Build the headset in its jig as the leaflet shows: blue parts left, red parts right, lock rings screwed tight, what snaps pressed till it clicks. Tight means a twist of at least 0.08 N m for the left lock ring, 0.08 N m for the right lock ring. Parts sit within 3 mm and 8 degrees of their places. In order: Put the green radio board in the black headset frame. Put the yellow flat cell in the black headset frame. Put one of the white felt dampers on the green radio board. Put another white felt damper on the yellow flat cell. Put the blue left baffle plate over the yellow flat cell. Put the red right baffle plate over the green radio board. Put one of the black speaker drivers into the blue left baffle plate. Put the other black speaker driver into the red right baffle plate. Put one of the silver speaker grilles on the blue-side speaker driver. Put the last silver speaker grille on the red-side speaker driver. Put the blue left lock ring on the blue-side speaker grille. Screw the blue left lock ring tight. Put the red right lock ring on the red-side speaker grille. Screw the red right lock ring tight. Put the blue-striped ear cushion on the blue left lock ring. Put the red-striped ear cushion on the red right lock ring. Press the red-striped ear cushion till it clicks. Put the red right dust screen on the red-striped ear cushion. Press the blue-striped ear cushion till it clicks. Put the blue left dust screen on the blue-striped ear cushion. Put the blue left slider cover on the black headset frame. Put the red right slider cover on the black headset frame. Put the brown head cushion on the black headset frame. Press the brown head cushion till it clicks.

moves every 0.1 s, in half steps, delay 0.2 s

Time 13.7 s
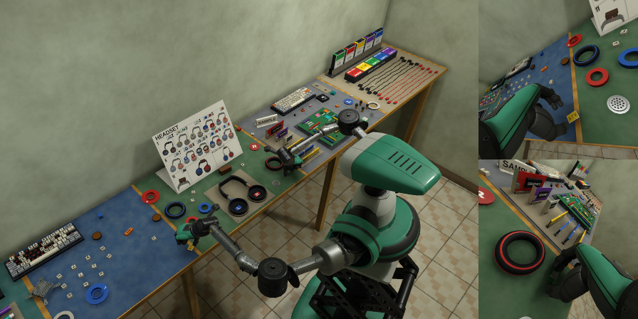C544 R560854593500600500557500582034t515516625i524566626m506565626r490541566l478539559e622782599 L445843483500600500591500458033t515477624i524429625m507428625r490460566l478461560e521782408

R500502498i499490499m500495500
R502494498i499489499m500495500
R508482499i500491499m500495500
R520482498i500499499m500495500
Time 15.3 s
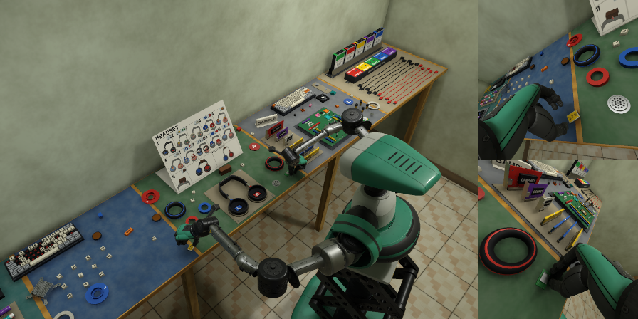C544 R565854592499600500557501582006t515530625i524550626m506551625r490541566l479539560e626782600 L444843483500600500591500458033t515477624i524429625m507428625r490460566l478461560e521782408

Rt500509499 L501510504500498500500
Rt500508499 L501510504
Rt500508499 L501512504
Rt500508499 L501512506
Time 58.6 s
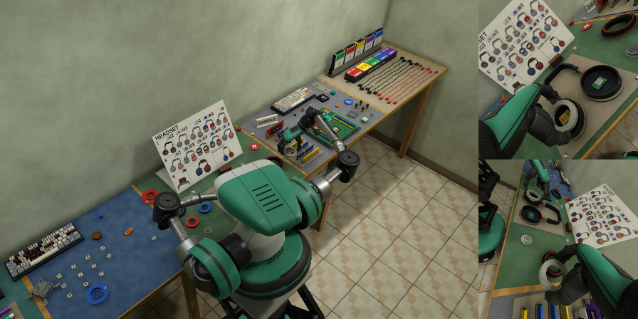C544 R560832608500600499402500480067t515505624i524586625m506588626r490541565l479540558e607788538 L496846537501600503545502411066t515494624i523413625m506412625r490459565l478461558e430781477

Lt500503500i500497500m500497500e498512498
Lt500503500i500497500m500496500
Lt500508500i500492500m500492500l500500501
L500498498m500494500r500500501
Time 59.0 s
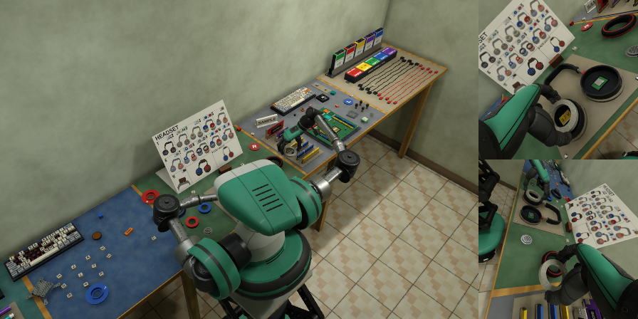C544 R560832608500600499402500480067t515505624i524586625m506588626r490541565l479540558e607788537 L496846537501600503545502411072t515497624i524410625m506409625r490459565l478461558e430784477

L497488496
L493476495i500499500e486508492
L487472494l501500501e484518489
L484474493
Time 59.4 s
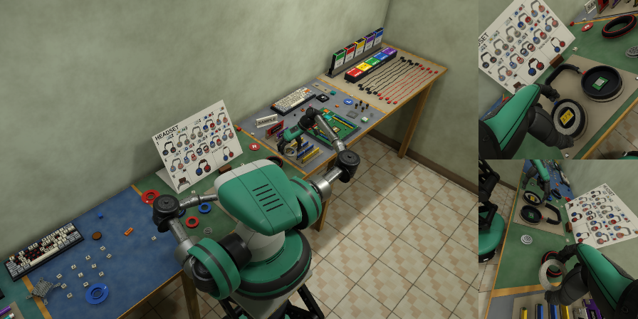C544 R560832608500600499402500480067t515505624i524586625m506588626r490541565l479540558e607788538 L495844537501600503545502411085t515504624i524403625m506404625r490459565l478461559e429784476

L491482496
hold
hold
L500500500
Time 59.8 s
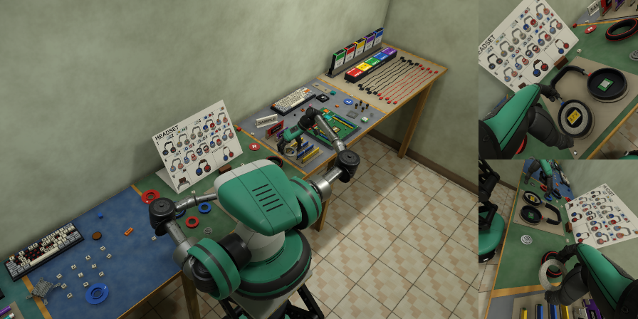C544 R560832608500600499402500480067t515505624i524586625m506588626r490541565l479540558e607788538 L493840536501600503545502411085t515504624i524403625m506404625r490459566l479461560e427785474

hold
Li499499500m500506500
Lt500503500i496496500m499527492
Lt501506500i494493500m499547471
Lt500507499i493493499m500543455
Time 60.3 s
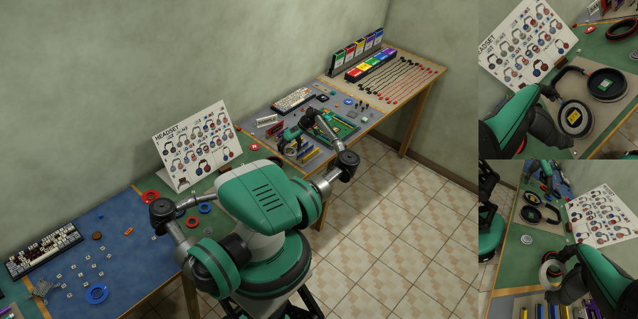C544 R560832608500600499402500480067t515505624i524586625m506588626r490541565l479540558e607788538 L493840536501600503545502411084t515504624i523402625m506407625r490459566l479461560e427785474

Lt500505499m502524463
Lm501507481
Lm500502493
Lm500500495
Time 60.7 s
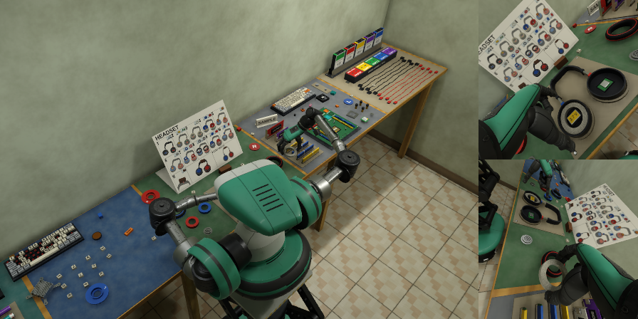C544 R560832608500600499402500480067t515505624i524586625m506588626r490541565l479540558e607788538 L493840536501600503545502411071t515511623i516395624m506456581r490459566l479461560e427785474

Lm500500496
R498500498 L500496498t501493502i500503501
R490500488 L497484496t501487501i500508501
R476502472 L495466495t500485500i499512501
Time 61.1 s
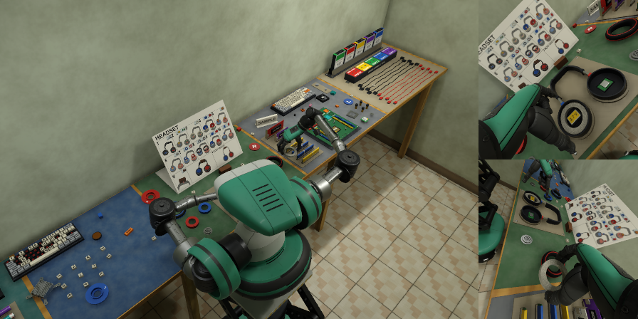C544 R560832608500600499402500480067t515505624i524586625m506588626r490541565l479540558e607788537 L493840536501600503545502411071t515512623i515396624m506456575r490459566l479461560e427785474

R458506449 L490436492t500489497i500510500
R440510430 L486410488t500491492
R429510418 L481394487t500490485i500507490e485456485
R424512413500500502500 L483390485t500493488i500510484e489448484
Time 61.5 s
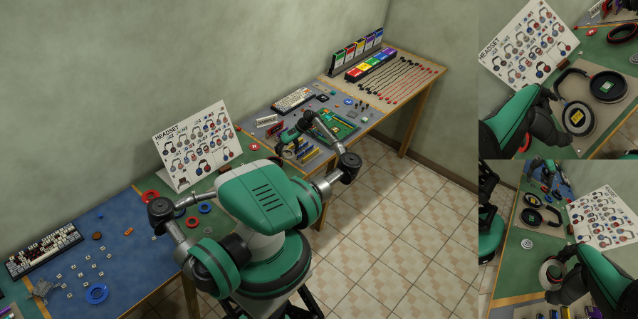C544 R554833600500600499402500480067t515505624i524586625m506588626r490541565l479540558e611791533 L492831535501600503545502411047t515495623i515410626m506457574r490459566l479461560e425781473

R424512411 L481388487t499498500i500504497m500500499l500500499e490444481
R422512411500500502500 L481388487t500500499i500498499m500499500l500501500e493428475
R424514411500500502500e504506489 L476396482t500499498i500501497m500499500l500501500e491416463
R424514413e504508489 L471406475t500496495i500504495m500500499r500500499l500500499e487422452
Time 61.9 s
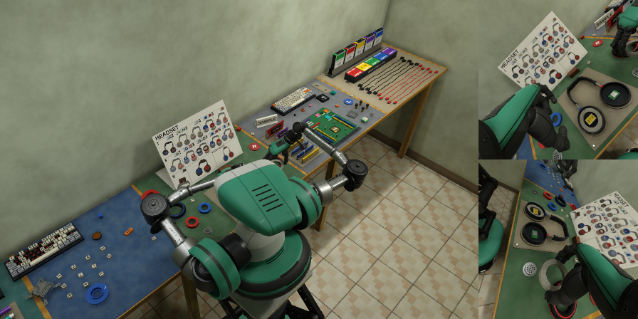C544 R538836583500600500402500480067t515505624i524586625m506588626r490541565l479540558e615793527 L488808532501600503545502411035t515487613i515417617m506457574r490459566l479461559e422769469

R427510414500500502500e502504498 L453432464i500503498m500500497r500500497l500499498e469454445
R432510421e497502505 L434462451t500501500i500500498m500501500r500500501l500499500
R446508439500500502500e497494507 L417484440t500500501i500501499m500501500r500500501
R464504460e495494507 L410494434t500502500i500500497m500500502r500500502
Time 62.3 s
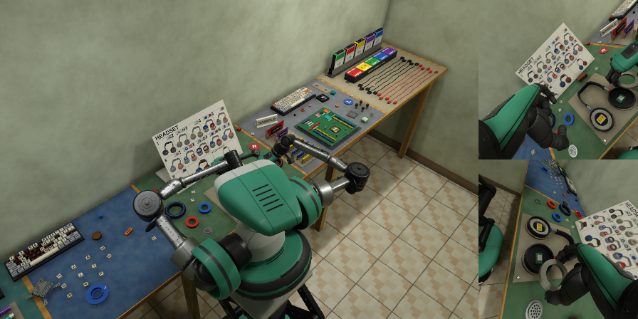C544 R523839565499600501402500479067t515505624i524586625m506588626r490541565l479540558e615794526 L480791526501600503545502411031t515484609i515420614m506456572r490459564l479461558e416758457

R484502481 L407500430t500499500i500501500
L407500430t500499500i500501500m500500498r500500498l500500498
R500500500 L410500432t500501499i500500498m500500501r500501500l500501500
L410500432496500501500i500499498m500500501r500500501
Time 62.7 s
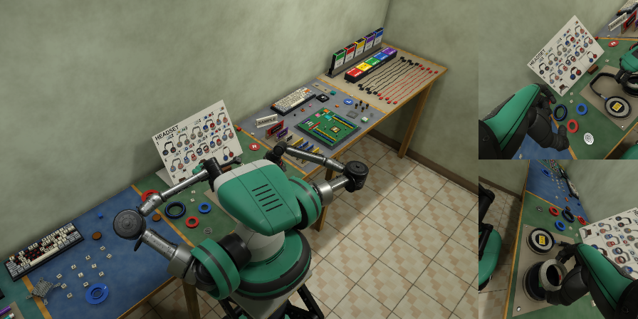C544 R516840557499600501402499479067t515505624i524586625m506588626r490541565l479540558e615793527 L462790512502600503545502411031t515485610i515421611m506456574r490459566l478460559e403764437

R500500500 L408500432
L408500432e491528376
L408500432e503530375
L410498432e514534381
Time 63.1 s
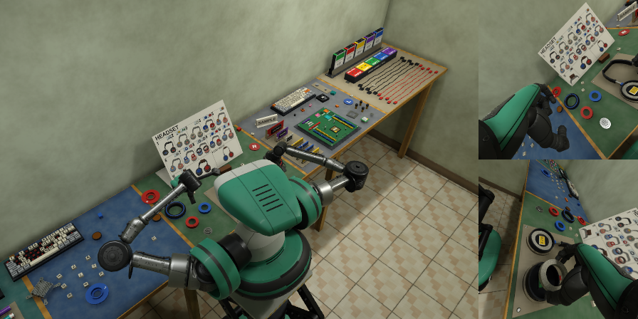C544 R516840557498600501402499479067t515505624i524586625m506588626r490541565l479540558e615793527 L443790498502600502545501411033t515486609i515420610m506456574r490460566l478461559e398772412

L408500432
L408498432498498502500
L408500432
L408498432
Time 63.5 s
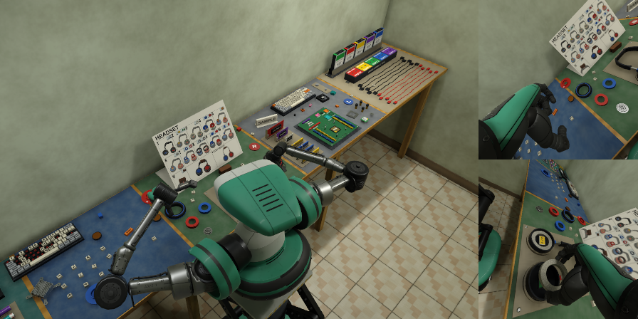C544 R516840557498600501402499480067t515505624i524586625m506588626r490541565l479540558e615793527 L424790484502600502545501411033t515486609i515420610m506456574r490459566l478461559e402778388

L408500432
L408498432
L408498432498500500500
L408500432
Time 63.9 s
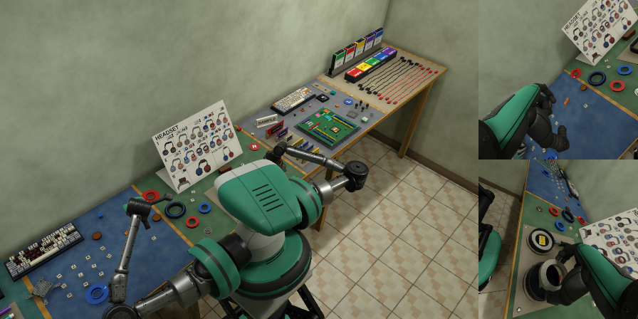C544 R517840557498600501402499479067t515505624i524586625m506588626r490541565l479540558e615793527 L404790470501600502545501411033t515486609i515420610m506456574r490459566l478461559e412781370

L408500432
L408500432e524508475
L410498432
L410502434
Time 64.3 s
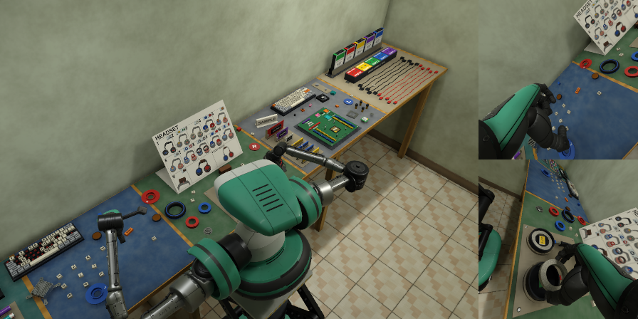C544 R517840557498600501402499479067t515505624i524586625m506588626r490541565l479540558e615793527 L385790455501600501545500411033t515486609i515420610m506456574r490459566l478461559e419782362

L419516440
L434538451498500502500
L453566466
L469590477
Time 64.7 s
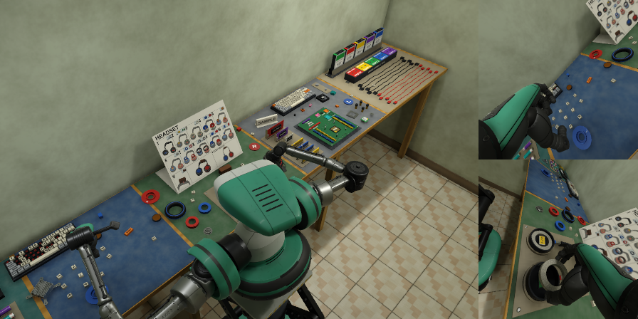C544 R516840557498600501402499479067t515505624i524586625m506588626r490541565l479540558e615794527 L368792442501600501545500411033t515486609i515420610m506456574r490459566l478461559e422782360

L479606484e526504479
L483610487e518508486
L484610489
L484612489
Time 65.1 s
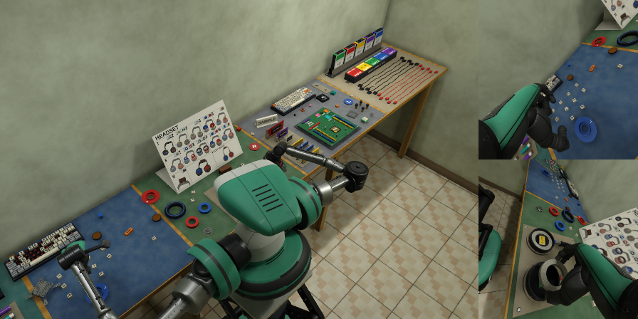C544 R517840557498600501402499479067t515505624i524586625m506588626r490541565l479540558e615793527 L361811437501600500545500411033t515486609i515420610m506456574r490459566l478461559e427783356

L484608489
L486600488
L490576492
L493550493
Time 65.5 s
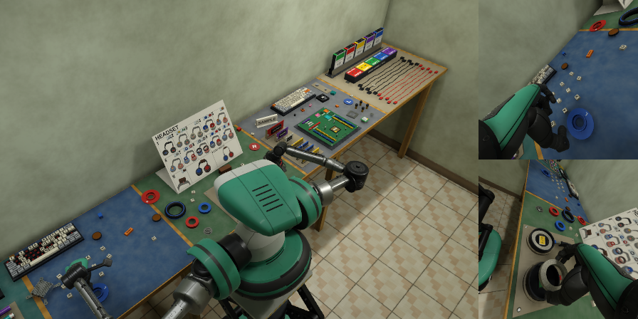C544 R517840557499600501402499479067t515505624i524586625m506588626r490541565l479540558e615793527 L358834435500600500545500411033t515486609i515420610m506456574r490459566l478461559e427783355

L498522498
hold
L500498500
hold
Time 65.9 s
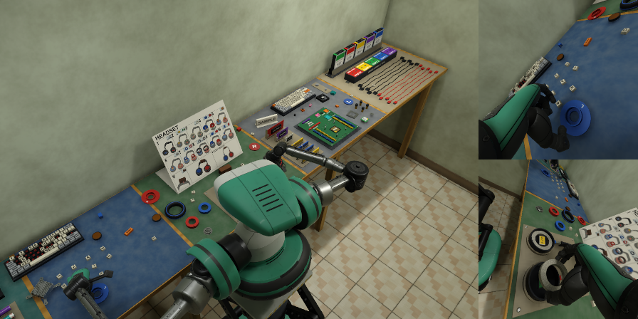C544 R516840557499600501402499479067t515505624i524586625m506588626r490541565l479540558e615793527 L357843434500600500545500411033t515486609i515420610m506456574r490459566l478461559e427783356

R500500500 L500500500
R502508498 L502510502
R506516497498500498500 L505520503
R507526497 L509534504
R506528497498500498500 L511542504
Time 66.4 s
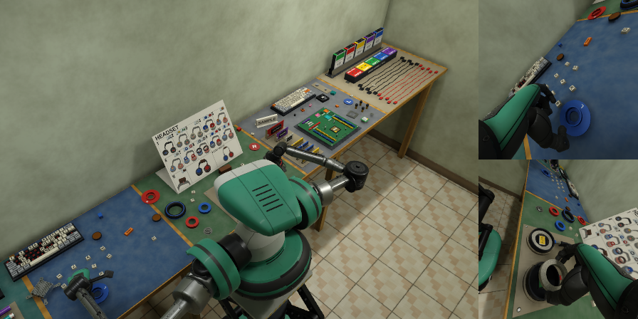C544 R517841557499600501402499479067t515505624i524586625m506588626r490541565l479540558e615793527 L357845434500600500545500411033t515486609i515420610m506456574r490459566l478461559e427783356

R504524497498500500500 L509544504
R502516498 L505538503
L500528500
L500518498
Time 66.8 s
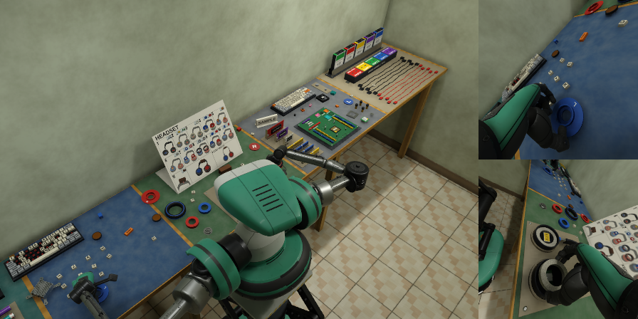C544 R518846557499600499402499480067t515505624i524586625m506588626r490541565l479540558e615793526 L359853435500600500545500411033t515486609i515420610m506456574r490459566l478461559e426783357

L500508500
hold
hold
hold
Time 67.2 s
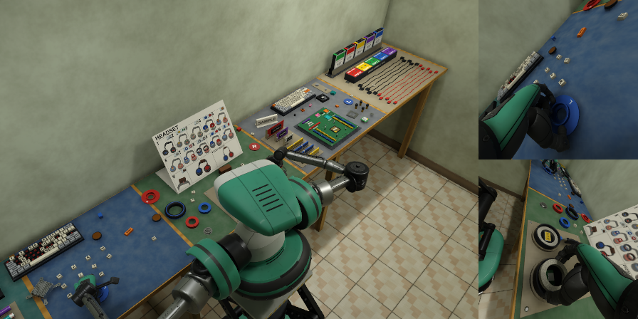C544 R518847556499600499402499479067t515505624i524586625m506588626r490541565l479540558e615793526 L359856435500600500545500411033t515486608i515420610m506456574r490459566l478461559e425783357

R498498500i500500501 L502502500500500498500t501494498i501505498
Rt501500500i500499500 L502504500
R500496500t500499500i500501500m500501500
Rt500498500i500502499m500502500 Lt500501500i500499500
Rt500497500i500503500m500503500 Lt500498500i500502499m500500498r500500498l501499499
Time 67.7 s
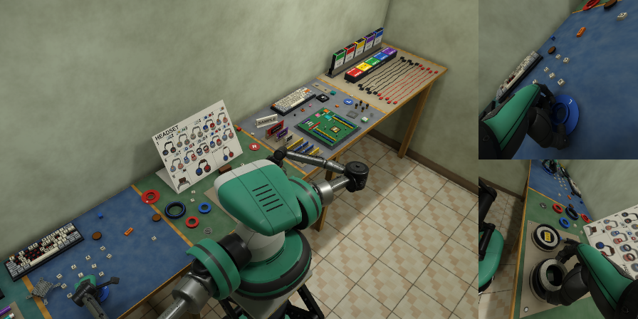C544 R518846557499600499402499479067t515505624i524587625m506588626r490541565l479540558e615793526 L359857435501600500545500411027t516482607i516423608m506456574r490459566l478461559e425783357

R500500500t500497500i500503500m500504500 Lt500495500i501506499m500500497r500500497l501499497
Rt500492500i500509500m500508500l500500501 Lt500493499i501507498m500500497
R500498500t500494500m500506500r500500501 Lt501492499i501509498m500500497r500500497l501500497
R499488504i500505500 Lt501491498m500500497r500500497
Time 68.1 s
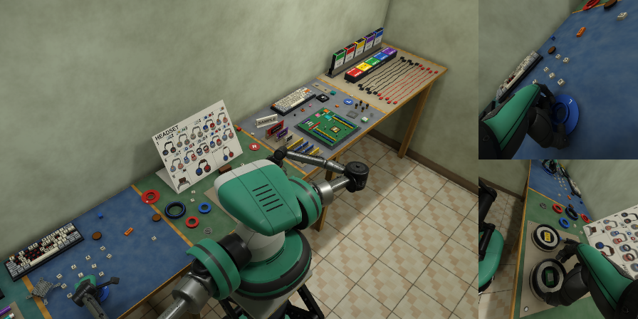C544 R518846557499600499402499479077t515500624i524592625m506593626r490541565l479540558e615793526 L359857435501600500545500411026t516482607i516424607m506456572r490459564l479460557e425783357

R498478509r500499501 Lm500500497l500500498
R496472513 L500492500m500500497r500500497l500500498
R497474515 L500482500m500500497l500500498
R498484511 L500460500e511504492
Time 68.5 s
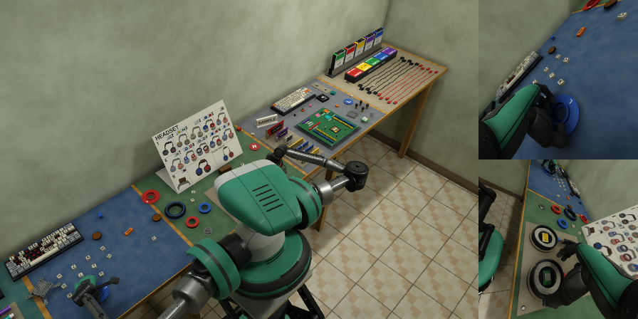C544 R517843558499600499402499479085t515496624i524597625m506596626r490540566l478540559e615793527 L359856435501600500545499411025t516481607i516425607m506456568r490460561l479461554e425783357

L500442500m500500497r500499497l500499498
L500438498
L500448498
L500472500m500499498r499499499l500499499
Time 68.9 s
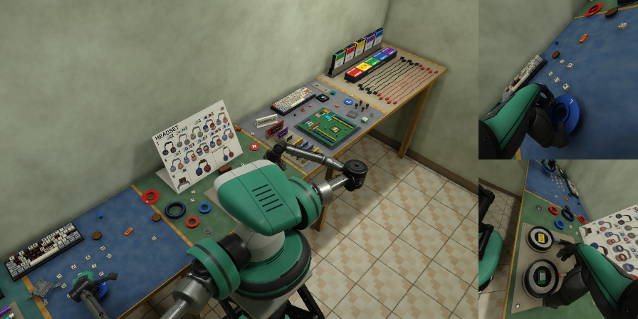C544 R517841559499600499402499479085t515496624i524597625m506596626r490540566l479540559e614793528 L359846435501600500545500411025t516481607i516425608m506456565r491459557l479460552e427783356

L500490500
hold
Lr500499499l500499500
hold
Rt500499500i499501500m500494499
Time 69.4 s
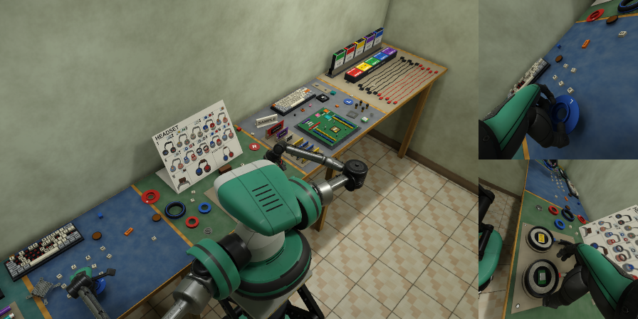C544 R517841559499600499402499479085t515496624i524597625m506596626r490540566l479540559e614793528 L359843435501600500545500411026t516481607i516425608m506455563r490458556l478458551e428783355

Rt500497500i496504500m499476492
Rt500494499i494507499m499454472
Rt500493499i493507499m500456457
Rm503475463
Rm502492480
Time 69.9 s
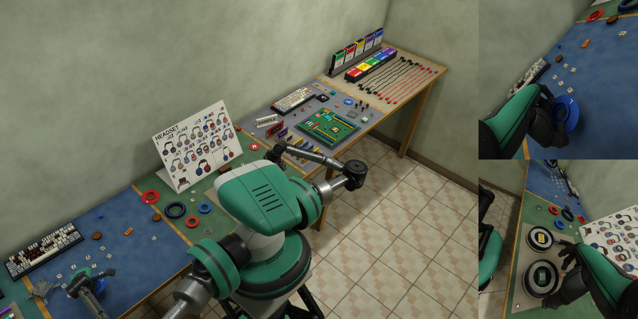C544 R517841559499600499402499479072t515491623i518604624m505551599r490540566l479540559e614793528 L359843435501600500545500411026t516481607i516425608m506455563r490457556l478458551e428783355

Rt500499500m500498493
Rm500499494
hold
L502496500
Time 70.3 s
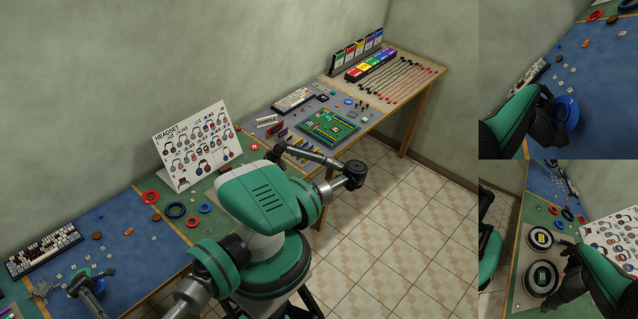C544 R517841559499600499402499479072t515488623i515606624m506543577r490540566l479540559e614793528 L359843435501600500545500411026t516481607i516425608m506455563r490457556l478458551e428783355

L502484502
L505464505
L512434508
L514408510
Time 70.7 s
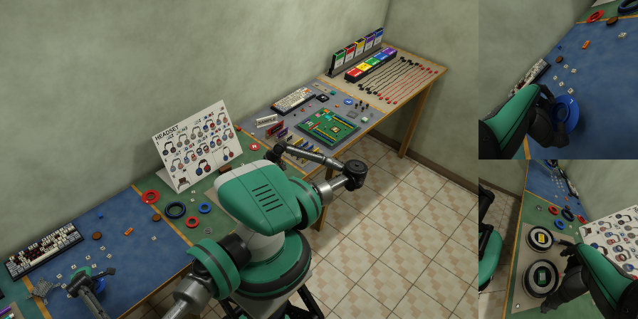C544 R517841559499600499402499479072t515488623i515606624m506543574r490540566l479540559e614793528 L359839435501600500545500411026t516481607i516425608m506455563r490457556l478458551e428783355

L516392511
L519386515
L519384515e485506509
L519386515
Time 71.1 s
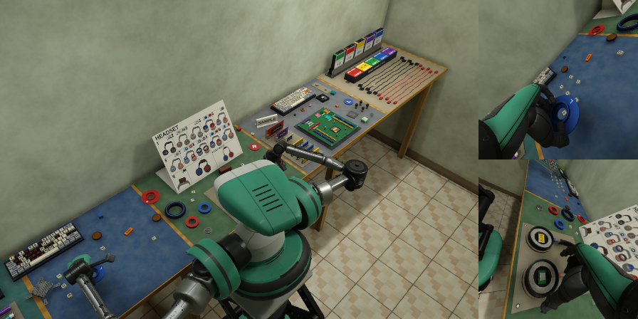C544 R517841559499600499402499479072t515488623i515606624m506543574r490540566l479540559e614793528 L363819438501600500545500411026t516481607i516425608m506455563r490457556l478458551e428782355

L522394518
L533410524500500500500
L550434539
L569462552
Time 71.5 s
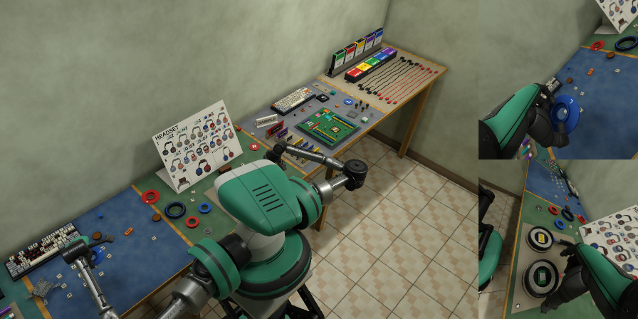C544 R517841559499600499402499479072t515488623i515606624m506543574r490540566l479540559e614792528 L368797441501600500545500411026t516481607i516425608m506455563r490457556l478458551e423782358

L583484564502500500500
L591496570
L593500572
L593500572502500500500
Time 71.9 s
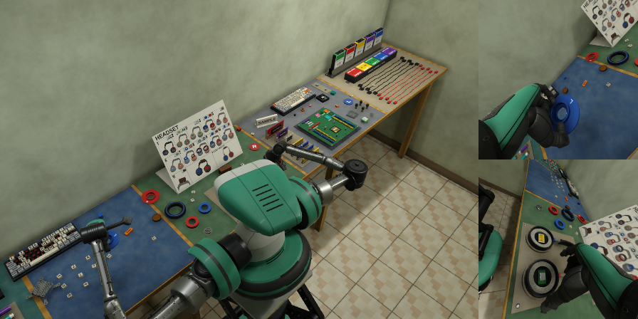C544 R517841559499600499402499479072t515488623i515606624m506543574r490540566l479540559e614792528 L384792454500600501546501411026t516481607i516425608m506455563r490457556l478458551e420781361

L593500570
L595500570
L595500572502502500500
L593500572
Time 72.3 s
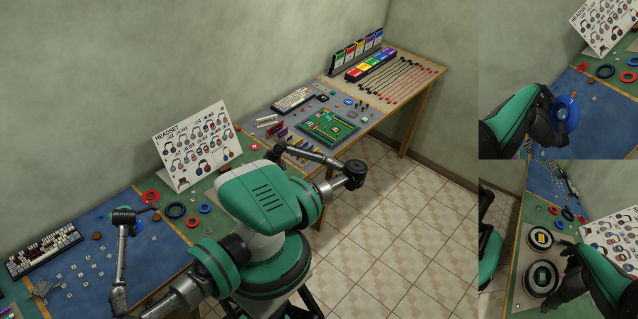C544 R517841559499600499402499479072t515488623i515606624m506543574r490540566l479540559e614792528 L403792469500600502546502411026t516481607i516425608m506455563r490457556l478458551e413781369

Re500500502 L593500572502500500500e447490596
L593498572e451482605
Re500510498 L593498572502500502500
L593500570
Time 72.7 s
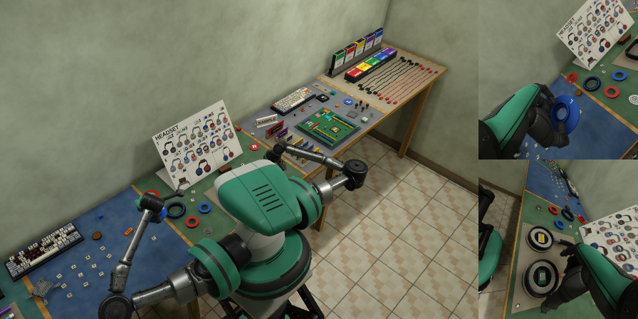C544 R517841559499600499402499479072t515488623i515606624m506543574r490540566l479540559e614792528 L422792484499600503545503411026t516481607i516425608m506455563r490457556l478458551e402779389

L593500570502500500500
L593500572502500500500
L593500572
L593498572e525464630
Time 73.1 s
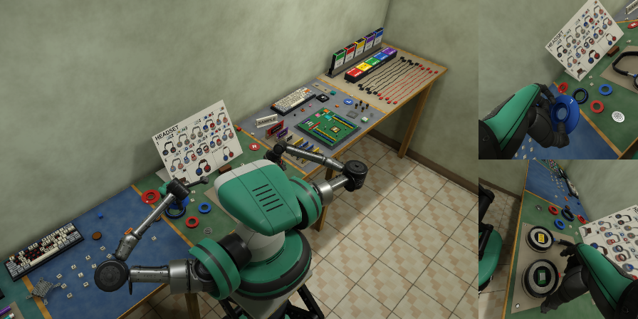C544 R517841559499600499402499479072t515488623i515606624m506543574r490540566l479540559e614793528 L441792498499600504545504411026t516481607i516425608m506455563r490457556l478458551e397774417

L595498572502500500500e535464622
L595500570504500501500e546462611
L593500570
L593502570
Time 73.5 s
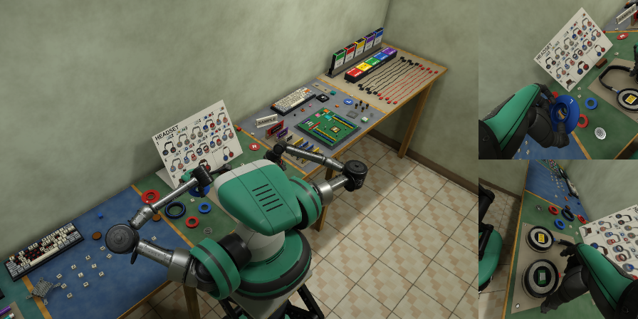C544 R517841560499600499402499479072t515488623i515606624m506543574r490540566l479540559e614793528 L461792514498600505546505411026t516481607i516425608m506455563r490457556l478458551e404766442

L588508567
L581520560502502500500e565466565
L562546547e547480544
L543572533e529504533
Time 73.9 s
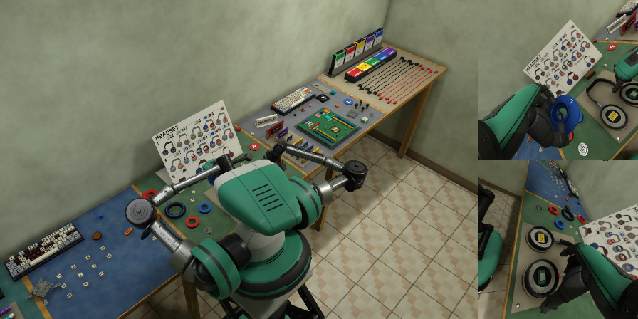C544 R517841560499600499402499479072t515488623i515606624m506543574r490540566l479540559e614793528 L479794527498600505545505411026t516481607i516425608m506455563r490457556l478458551e418761461

L526598521
L519608517
L517616513502500500500
L517612513
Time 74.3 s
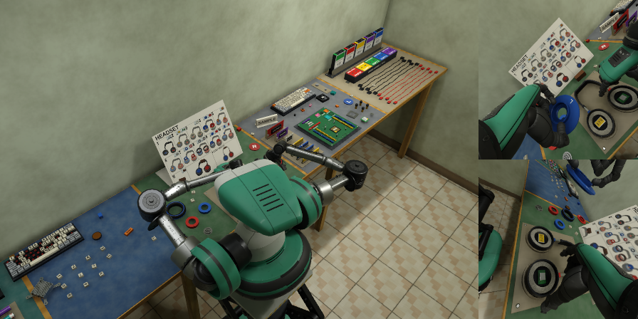C544 R517841559499600499402499479072t515488623i515606624m506543574r490540566l479540559e614793528 L486812533498600505545506411026t516481607i516425608m506455563r490457556l478458551e423765468

L519608513
L516600511
L512578508
L507552505
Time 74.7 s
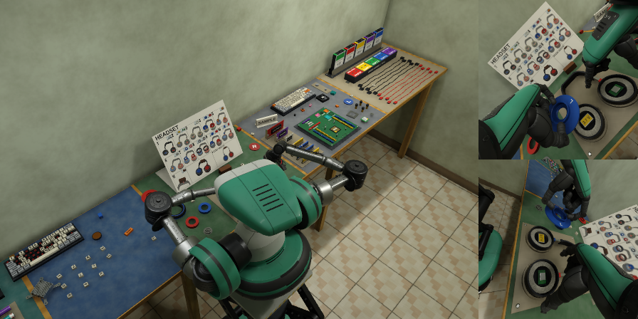C544 R517841559499600499402499479072t515488623i515606624m506543574r490540566l479540559e614793528 L489835536497600506545507411026t516481607i516425608m506455563r490457556l478458551e426776473

L503524504
hold
hold
hold
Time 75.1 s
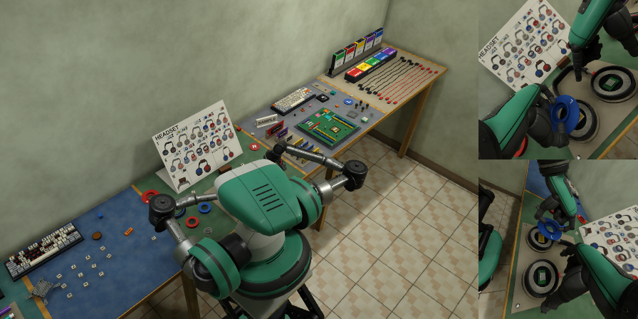C544 R517841559499600499402499479072t515488623i515606624m506543574r490540566l479540559e614793528 L490842537497600506545507411026t516481607i516425608m506455563r490457556l478458551e427780474

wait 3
L500498498
hold
L500498500
hold
L502500500
L508508499500500498500
L514516499
L518526501499500496500e508530509
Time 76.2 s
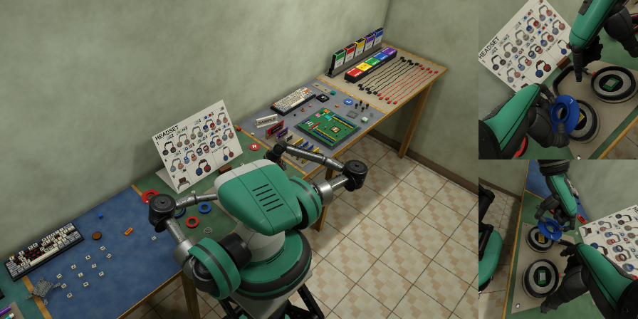C544 R517841559499600499402499479072t515488623i515606624m506543574r490540566l479540559e614793528 L491842537497600506545507411026t516481607i516425608m506455563r490457556l478458551e427780475

L520530500499500496500e507548507
L514528499e502548502
L506516499500500498500e502532500
L500510498t499493498e498518498
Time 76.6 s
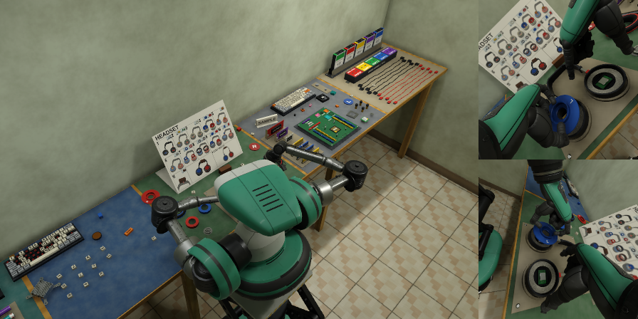C544 R517841560499600499402499479072t515488623i515606624m506543574r490540566l479540559e614793528 L495847537500600506545505411026t516481607i516425608m506455563r490457556l478458551e429788476

hold
hold
hold
L500502500
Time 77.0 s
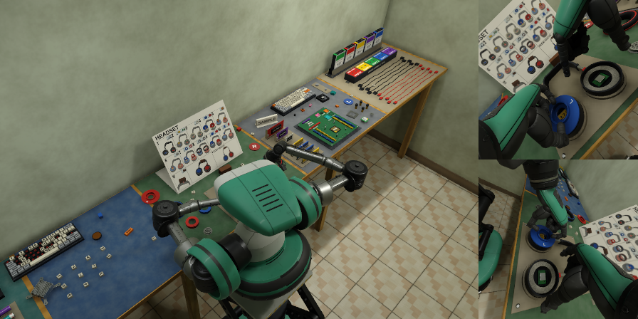C544 R517841559499600499402499479072t515488623i515606624m506543574r490540566l479540559e614794528 L495849537500600505546505411026t516481607i516425608m506455563r490457556l478458551e429790476

L500508500
L500514500
L500516498
L500520498
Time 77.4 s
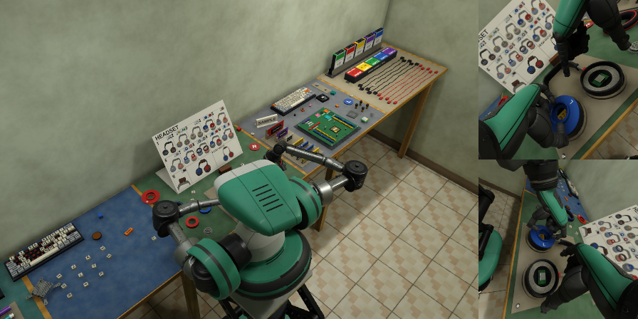C544 R517841559499600499402499479072t515488623i515606624m506543574r490540566l479540559e614793528 L495850537500600506546505411026t515481607i516425607m506455563r490457556l478458551e429791476

L500526498
L500530498t501492499
L500530500
L500532500
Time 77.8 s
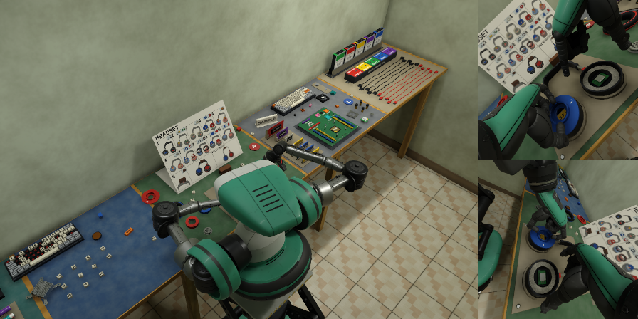C544 R517840559499600499402499479072t515488623i515606624m506543574r490540566l479540559e614793528 L495851537501600507546506411026t515481606i516424606m506455563r490457556l478458551e429791476

hold
L498534500
hold
hold
Rt500505502i500489502 L500526500t501496500i501505500
